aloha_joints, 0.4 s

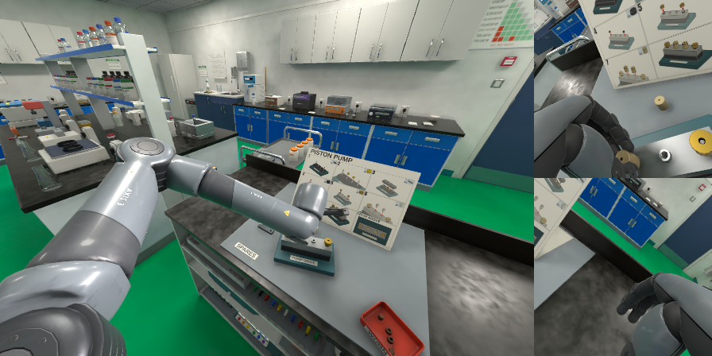R joints 36 126 -45 112 -76 41 -154, 488 -415 221, 0 1 -100, 98 -22 0, 56, tips 17 11 124, 27 83 125, 6 83 124, -16 83 121. L joints 92 59 -97 120 60 -78 114, 560 96 119, -8 -5 -100, -89 -44 9, 12, tips 18 -30 123, 24 -58 124, 6 -61 124, -14 -42 57. Torso joints 605. Base. Camera 131 35 583, 78 34 -52, 40 -92 0
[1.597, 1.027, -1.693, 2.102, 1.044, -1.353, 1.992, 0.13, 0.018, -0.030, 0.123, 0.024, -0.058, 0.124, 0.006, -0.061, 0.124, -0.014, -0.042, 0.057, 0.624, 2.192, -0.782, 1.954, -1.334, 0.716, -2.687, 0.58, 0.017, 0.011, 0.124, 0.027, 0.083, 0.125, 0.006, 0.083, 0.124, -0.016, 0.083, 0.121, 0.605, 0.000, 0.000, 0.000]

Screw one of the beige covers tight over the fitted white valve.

[1.606, 1.219, -1.754, 2.139, 1.085, -0.784, 1.059, 0.00, 0.018, -0.047, 0.118, 0.024, -0.052, 0.122, 0.006, -0.054, 0.121, -0.013, -0.043, 0.056, 0.625, 2.192, -0.781, 1.952, -1.332, 0.719, -2.689, 0.58, 0.017, 0.011, 0.124, 0.027, 0.082, 0.125, 0.006, 0.083, 0.124, -0.015, 0.084, 0.121, 0.604, 0.000, 0.000, 0.000]
